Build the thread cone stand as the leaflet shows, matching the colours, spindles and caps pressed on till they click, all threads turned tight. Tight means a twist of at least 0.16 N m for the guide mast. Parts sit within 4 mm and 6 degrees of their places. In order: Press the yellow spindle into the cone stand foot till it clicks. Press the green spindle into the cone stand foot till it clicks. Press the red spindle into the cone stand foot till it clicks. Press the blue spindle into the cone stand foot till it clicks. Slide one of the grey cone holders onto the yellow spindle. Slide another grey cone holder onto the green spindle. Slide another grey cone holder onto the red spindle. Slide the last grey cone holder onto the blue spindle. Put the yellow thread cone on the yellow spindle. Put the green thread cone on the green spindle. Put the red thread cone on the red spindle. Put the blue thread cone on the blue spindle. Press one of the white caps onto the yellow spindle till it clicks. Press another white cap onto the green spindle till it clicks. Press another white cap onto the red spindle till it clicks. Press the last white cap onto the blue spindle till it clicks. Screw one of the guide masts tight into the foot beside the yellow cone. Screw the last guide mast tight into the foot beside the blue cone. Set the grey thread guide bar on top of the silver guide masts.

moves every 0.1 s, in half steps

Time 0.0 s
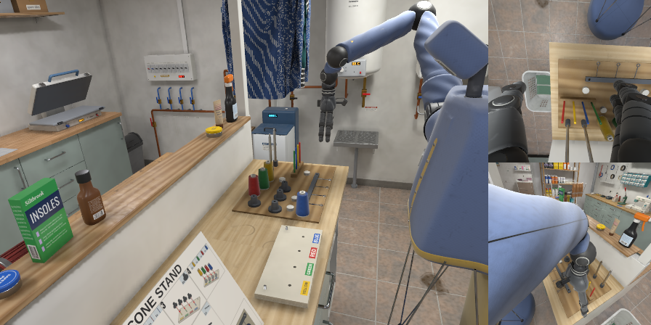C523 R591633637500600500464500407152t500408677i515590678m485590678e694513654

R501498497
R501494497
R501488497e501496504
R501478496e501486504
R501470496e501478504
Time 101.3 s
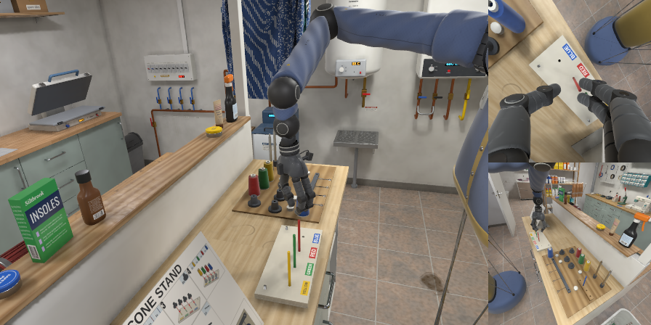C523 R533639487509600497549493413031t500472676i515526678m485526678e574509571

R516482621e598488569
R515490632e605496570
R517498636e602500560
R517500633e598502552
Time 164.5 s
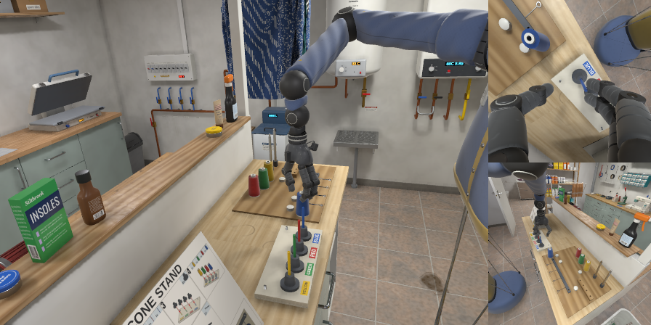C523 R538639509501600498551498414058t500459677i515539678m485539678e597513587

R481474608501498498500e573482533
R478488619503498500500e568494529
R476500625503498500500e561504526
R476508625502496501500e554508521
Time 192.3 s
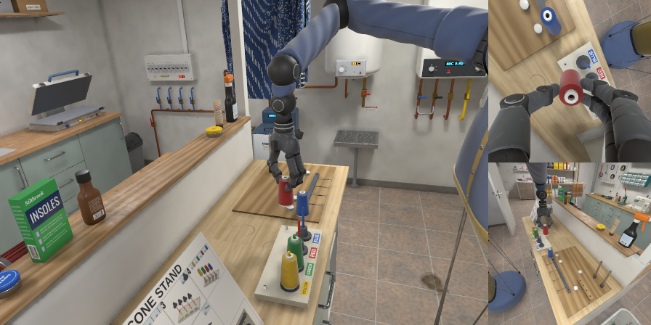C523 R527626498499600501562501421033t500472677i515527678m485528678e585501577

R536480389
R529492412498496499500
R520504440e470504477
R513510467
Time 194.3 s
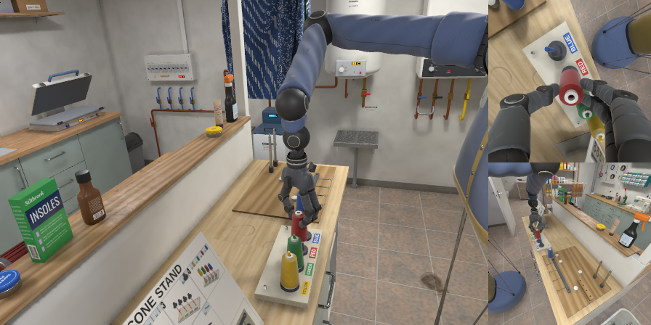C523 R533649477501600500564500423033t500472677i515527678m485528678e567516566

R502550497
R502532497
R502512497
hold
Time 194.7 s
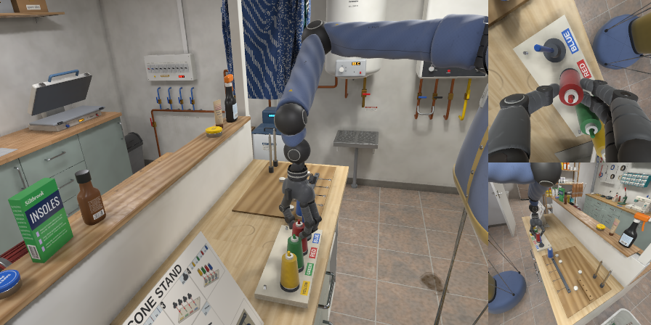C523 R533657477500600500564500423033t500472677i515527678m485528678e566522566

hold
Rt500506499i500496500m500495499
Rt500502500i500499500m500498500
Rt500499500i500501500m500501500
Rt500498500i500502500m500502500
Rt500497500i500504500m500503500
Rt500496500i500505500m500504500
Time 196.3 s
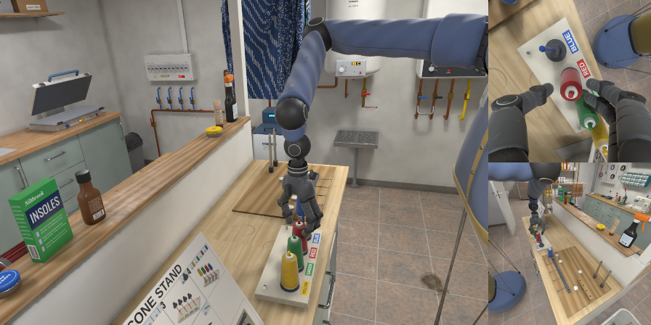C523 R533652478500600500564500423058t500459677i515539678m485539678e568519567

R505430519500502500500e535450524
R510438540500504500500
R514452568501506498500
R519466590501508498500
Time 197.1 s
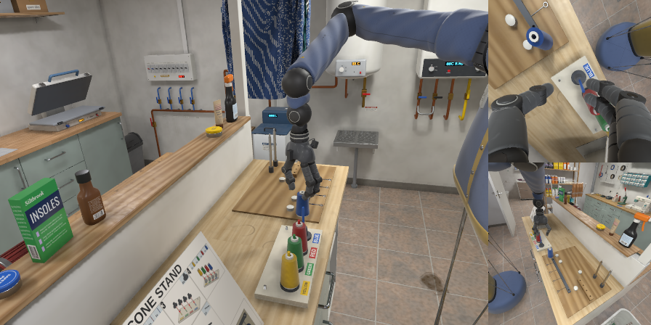C523 R540638509500600499557500418058t500459677i515539678m485539678e598509587

R522518607503510500500e595518547
R521524604502508501500e591522539
R519532590502508501500e577524531
R514534574502506501500
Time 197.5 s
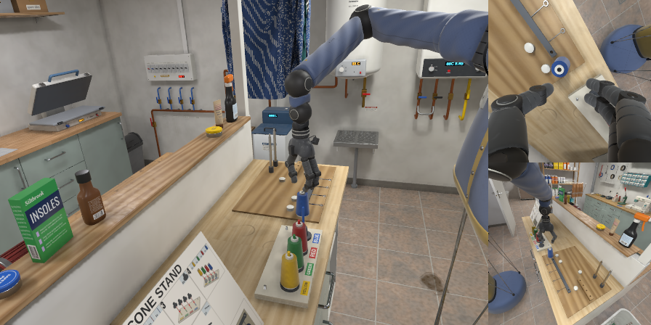C523 R543643529500600499552499415058t500459677i515539678m485539678e617513595

R510530546503504500500
R505524519
R500512503
R501504498
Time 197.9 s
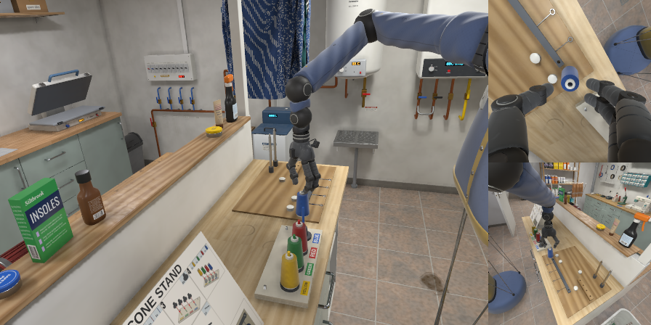C523 R545650538500600500550500413058t500459677i515539678m485539678e620516597

hold
hold
R501514498t500505500i500496500m500495500
R503532500t500506500i500495500
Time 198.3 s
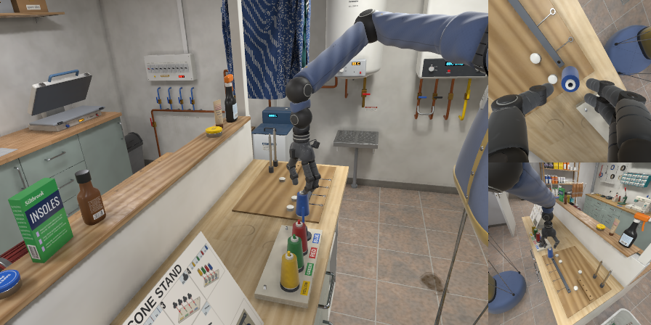C523 R545651538500600500550500413056t500460677i515539678m485539678e620517597

R503542500t500506500i500495500m500494500
R503542500t500506500i500495500m500494500
R502534497t500506500i500495500m500494500
R502524497t500506500i500495500m500494500
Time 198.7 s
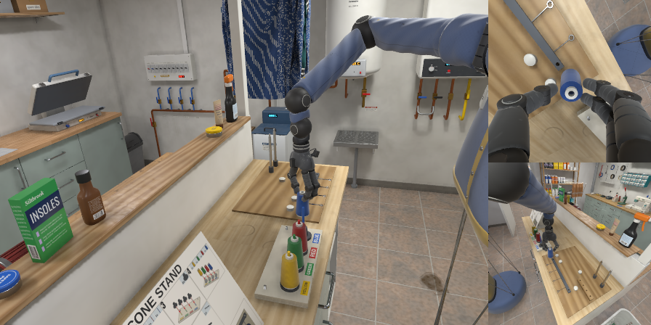C523 R545660538500600500550500413041t500468677i515532678m485531678e618522596

R502512497t500506500i500495500m500494500e509526504
R502504497t500506500i500495500m500494500e514530505
Rt500502499i500499500m500499499
Rt500504498i500498499m500497498
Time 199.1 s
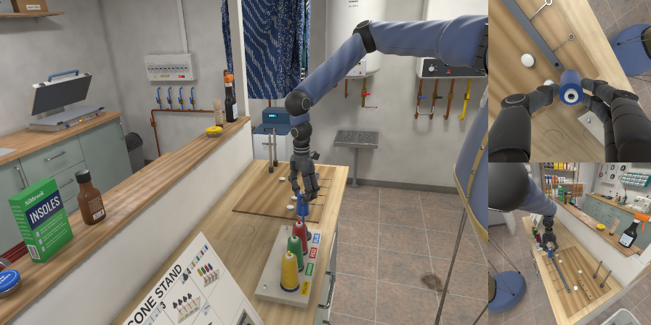C523 R545662538500600500550500413034t500471678i515529678m485528679e619526597

Rt500508497i500496499m500495498
Ri500495499m500494499
Rt500508498i500495499m500494499
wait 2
R500494497
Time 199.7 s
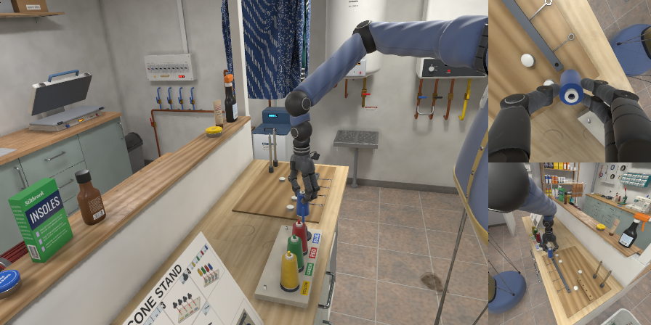C523 R545662538500600500550500413034t500472677i515529678m485528678e619526597

R500484497
R501472496
R500450490
R499430482e501458498
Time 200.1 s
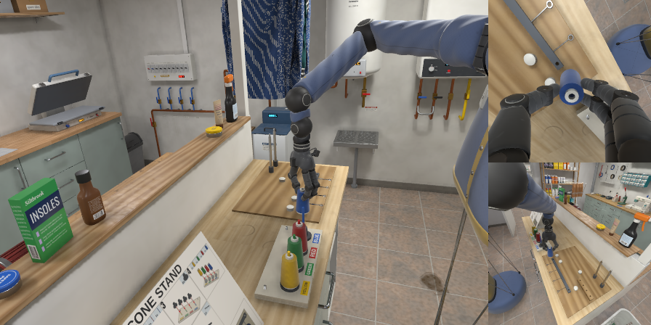C523 R545657538500600500550500413034t500472677i515529678m485528678e621524597

R495414464500498500500e494446495
R493410447e480448490
R492416431501496498500e467458485
R488422420500494497500e453458479
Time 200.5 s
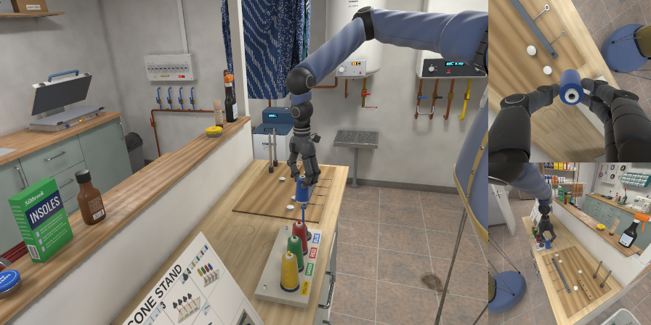C523 R544639528499600500552501414034t500472677i515529678m485528678e616513595

R489434412500494497500e445466476
R489436409500496500500e442464471
R489446406500496500500e437468467
R489454412498494499500e440476467
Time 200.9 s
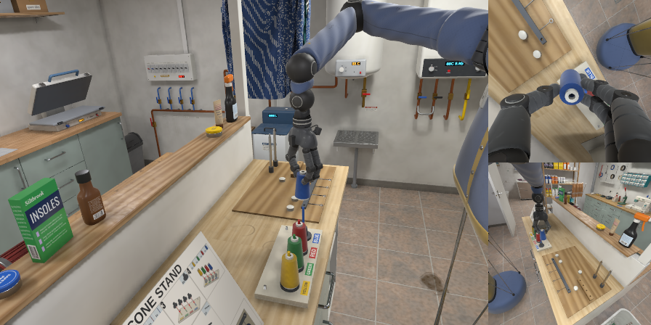C523 R541627510499600501555501416034t500472677i515529678m485528678e603504588

R492472424e447486470
R495490441498496499500e458494476
R496504462
R499512482
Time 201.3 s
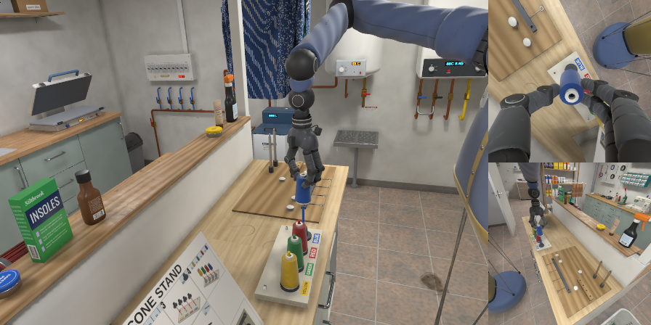C523 R540624498500600500557500418034t500472677i515529678m485528678e593502582

R500510493
hold
hold
hold
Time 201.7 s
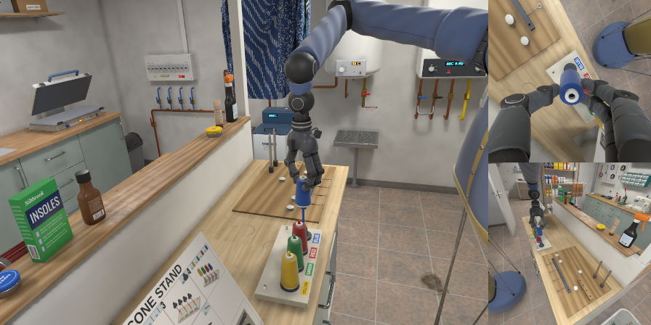C523 R540626497500600500557500418034t500472677i515529678m485528678e592503582

R502500494
R502504494
R501508496
R501510498
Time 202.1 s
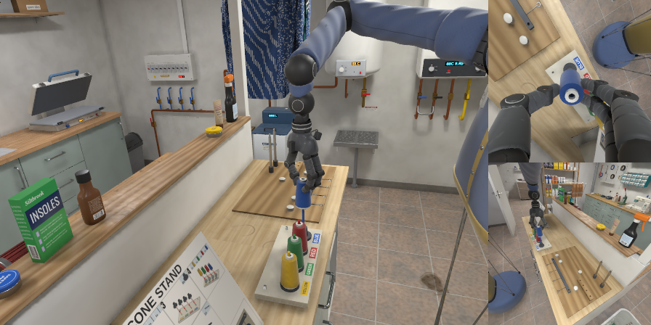C523 R540627497500600500557500418034t500472677i515529678m485528678e591504582

R502514497
R502520497
R502534497
R501548498
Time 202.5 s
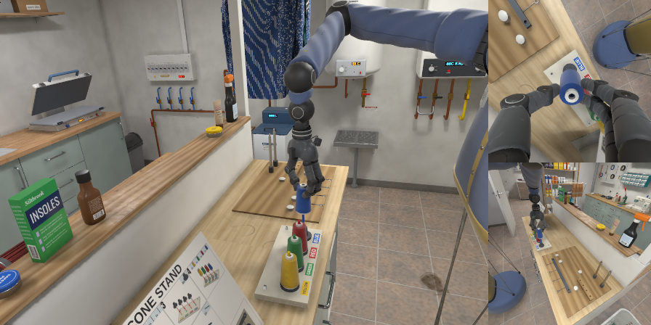C523 R540632497500600500557500418034t500472677i515529678m485528678e590508582

R502566497e490544500
R502578497e487550498
R501578496e490554500
R502570497e493548500
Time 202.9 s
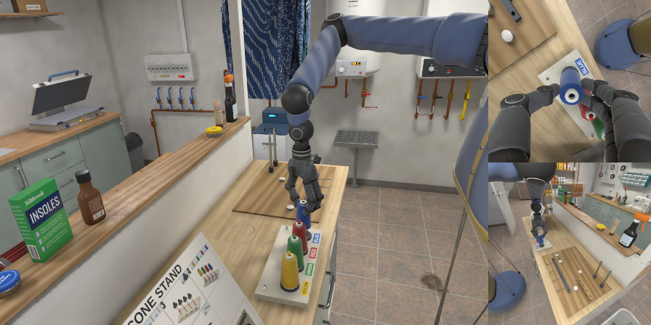C523 R540650496501600500557499418034t500472677i515529678m485528678e586518581

R502550497e497536500
R504530498e502526501
R502512497e506516505
hold
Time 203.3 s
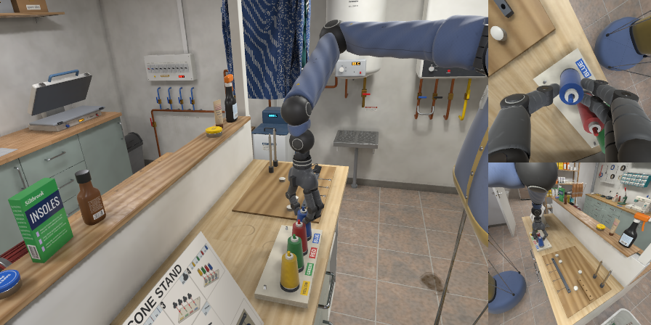C523 R540656497500600500557500418034t500472677i515529678m485528678e585523580

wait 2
Rt500505499i500496499m500496499
Rt500502500i500499500m500498500
Rt500499500i500501500m500501500
Rt500498500i500502500m500502500
Rt500497500i500504500m500504500
Rt500496500i500505500m500505500
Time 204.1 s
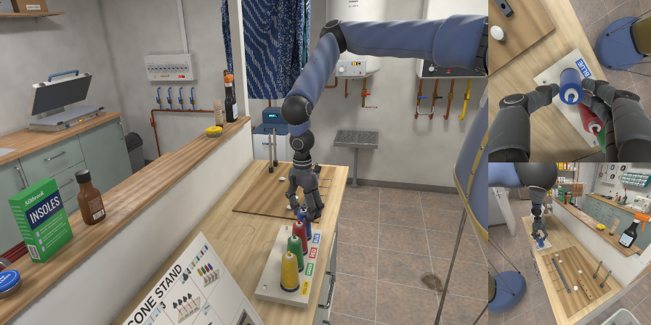C523 R540656497500600500557500418037t500470677i515530678m485529678e585523581

Rt500492500i500506500m500507500
Ri500504500
hold
hold
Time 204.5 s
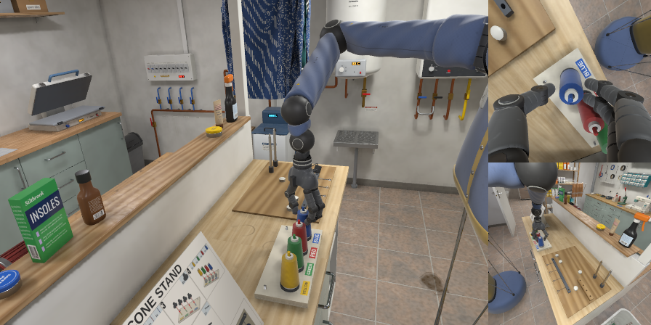C523 R540656497500600500557500418052t500462677i515536678m485537678e585523581

R501496498
R501486498
R502474497
R501454496
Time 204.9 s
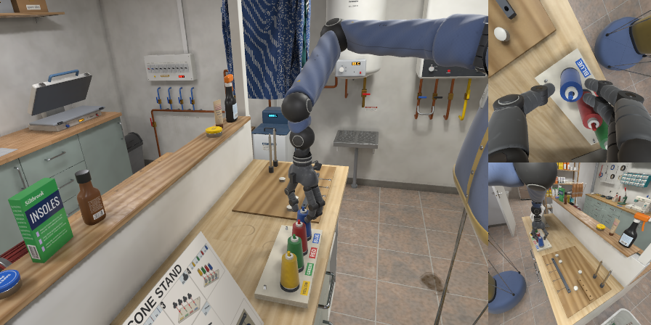C523 R540653497500600500557500418053t500462677i515536678m485537678e586522581

R500436497
R498426506
R499430517e532454514
R499448532501502498500
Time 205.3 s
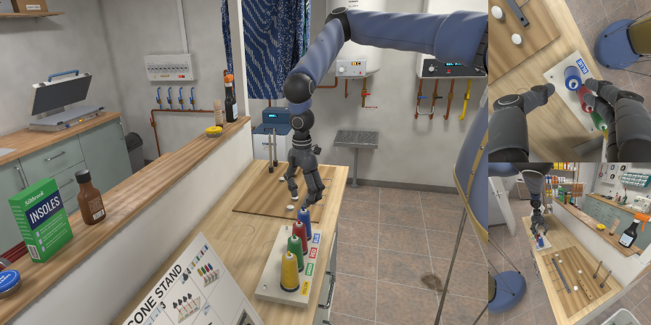C523 R540639499500600500557500418053t500462677i515536678m485537678e590513583

R497472548
R493502565500504500500
R494526578500504500500
R494546584500504500500e551528526
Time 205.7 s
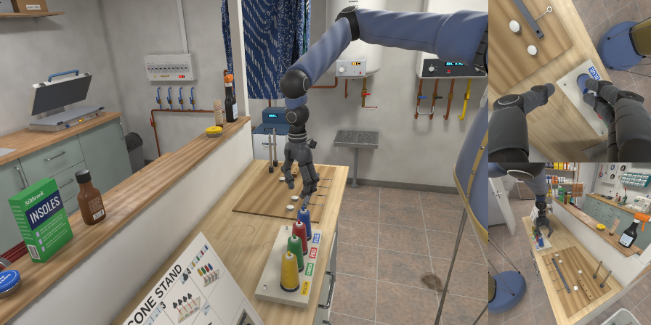C523 R538640512500600499555499417053t500462677i515536678m485537678e600513588

R493556582502504501500e545528524
R493562582502504501500
R494566581502504501500
R494568581502504501500
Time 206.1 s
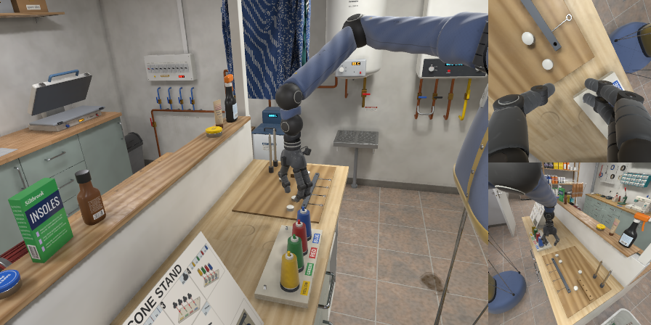C523 R536655532501600499552499415053t500462677i515536678m485537678e609520593

R493566578502504501500
R495562569502504501500e523532510
R495554556e517526508
R498538536502502501500e509522504
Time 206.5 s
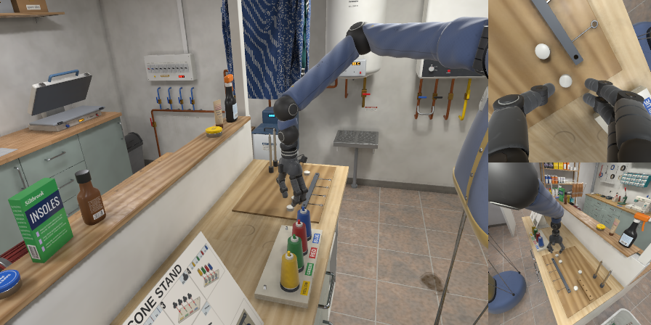C523 R535667545501600499551499414053t500462677i515536678m485537678e613527595

R498522519e503510502
R502514504
hold
R501496498
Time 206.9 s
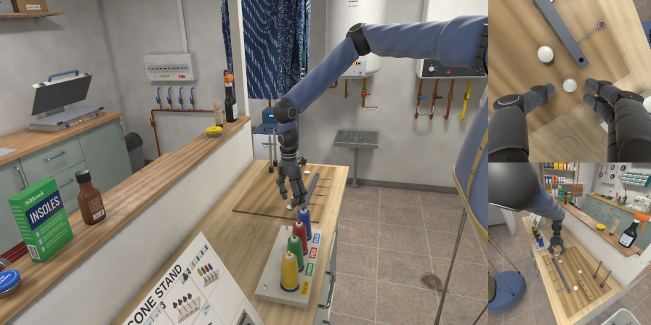C523 R535671548501600500550500413053t500462677i515536678m485537678e613528595

hold
hold
hold
R500508497t500506500i500495500m500494500
R497518498
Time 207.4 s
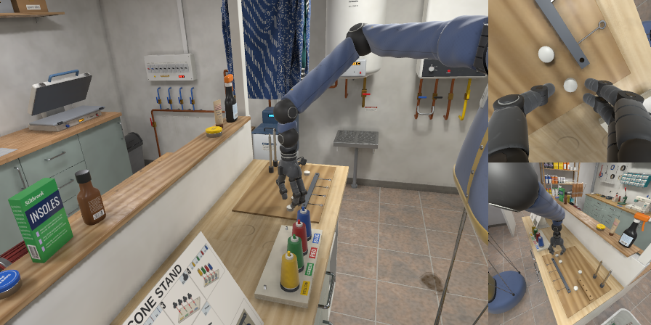C523 R535671548500600500550500413052t500462677i515536678m485537678e613528595

R497524498t500506500i500495500m500494500
R498524499t500506500i500495500m500494500
R500518497t500506500i500495500m500494500
R502510497t500506500i500495500m500494500
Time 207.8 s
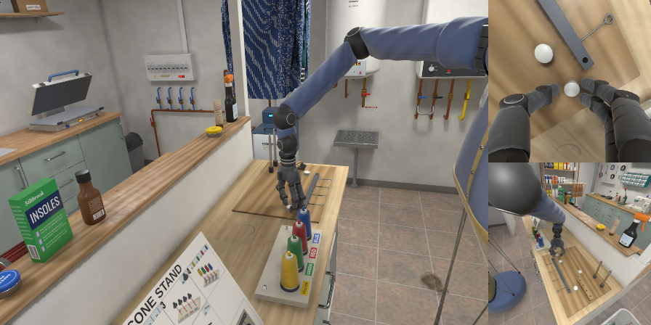C523 R534677549501600500550500413035t500471677i515529678m485528678e611531594

Rt500506500i500495500m500494500
Rt500506500i500495500m500494500
Rt500506500i500495500m500494500
Rt500506500i500495500m500494500
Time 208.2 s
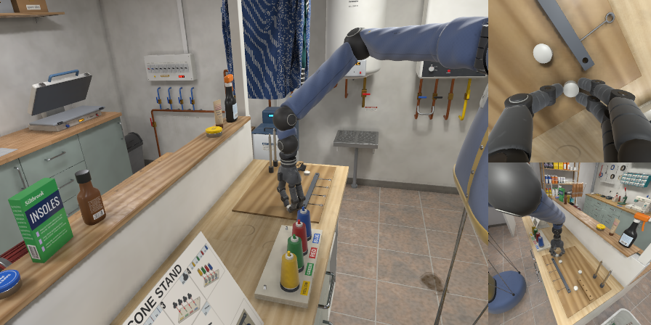C523 R534677548500600500550500413023t500477677i515523678m485522679e611532594

Rt500501499i500495500m500499499
Rt500503499i500499500m500497499
Rt500508497i500496498m500494497
Rt500512496i500493497m500490497
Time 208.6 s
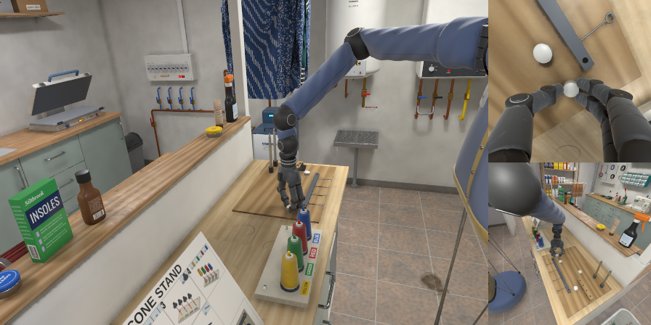C523 R534677548500600500550500413021t500478677i515522678m485521679e611532594

Rt500514495i500491497m500488497
Rm500489497
R501496496
R500492497
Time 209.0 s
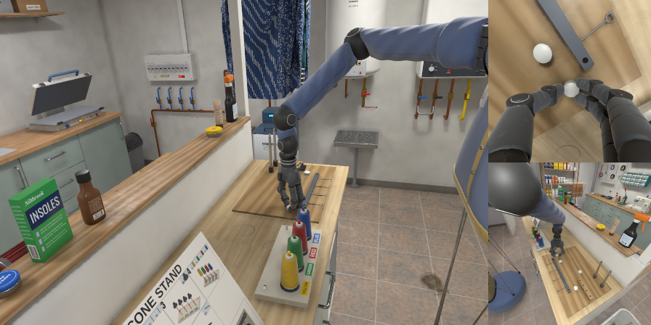C523 R534678548500600500550500413019t500479677i515521678m485520679e611532594

R500480497
R501464498
R502436494
R501412488
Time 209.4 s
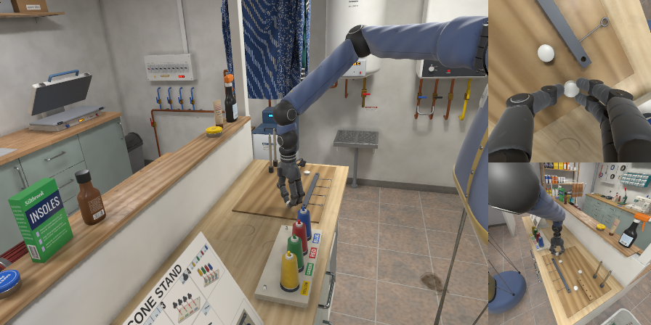C523 R534673548500600500550500413019t500479677i515521678m485520679e613528595

R496402472e504450501
R495404451500500500500e494450495
R489412422e470458487
R488426400e453472479
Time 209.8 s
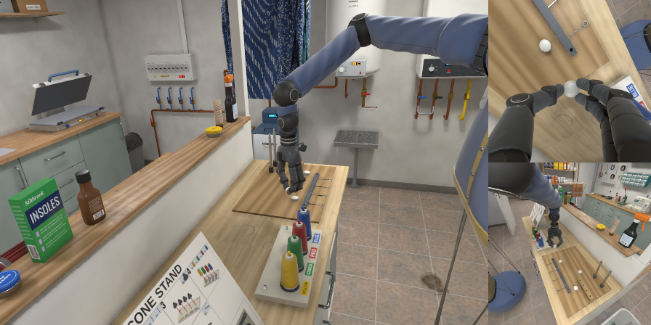C523 R533653541499600500550500413019t500479677i515521678m485520679e612519594

R484440379e429472468
R486460369e416480459
R483464367
R484474365
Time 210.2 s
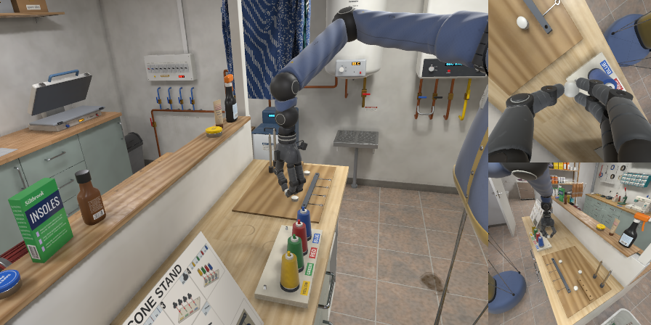C523 R529641513499600500550501413019t500479677i515521678m485520679e595513586

R486476364e405494443
R486478364e402492433
R486478364e404492427
R486480364e408496423
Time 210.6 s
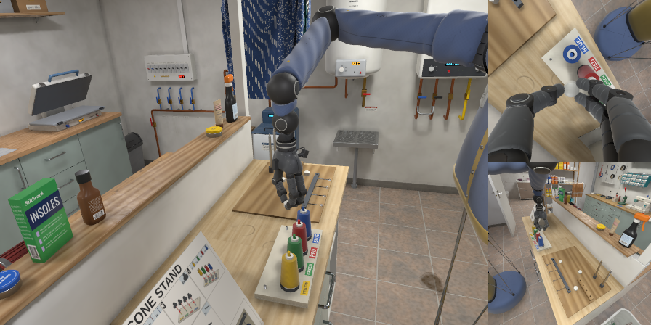C523 R526638488500600500550500413019t500479677i515521678m485520679e573511571

R484476365e412496418
R486480366e414498412
R485488368e417502407
R487500375e425512408
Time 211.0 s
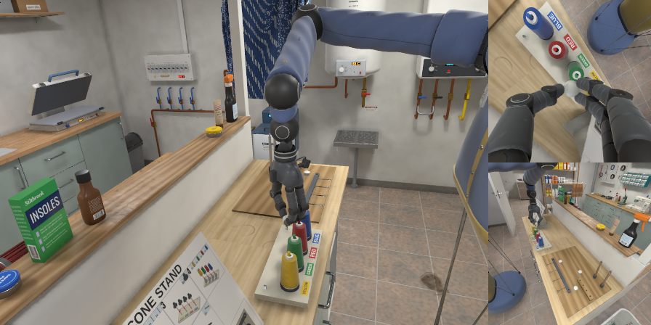C523 R523634457500600500550500413019t500479677i515521678m485520679e554509550

R490516397e439524421
R494528425
R499534459499500502500
R501528483
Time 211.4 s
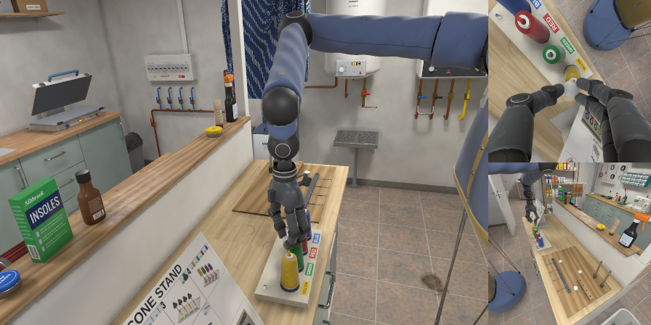C523 R521639441500600500550500413019t500479677i515521678m485520679e543514537

R502516494
hold
hold
hold
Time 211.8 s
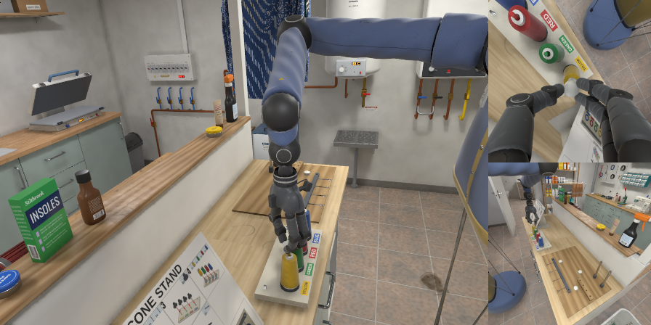C523 R521641440500600500550500413019t500479677i515521678m485520679e542516536

R502502497t500513495i500491497m500488496
R504508495
R502510497
R502510497
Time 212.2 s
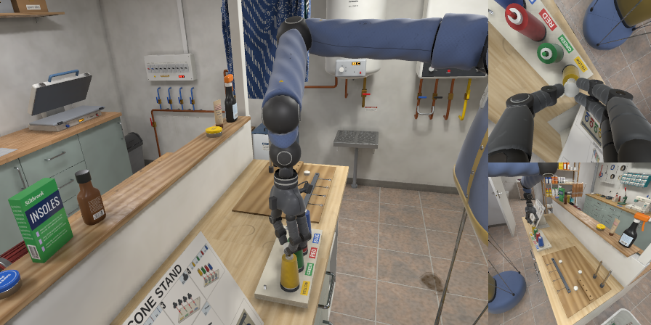C523 R521643440500600500550500413019t500479677i515521678m485520679e542518536

R502510497
R502512497
R501514496
R501516496
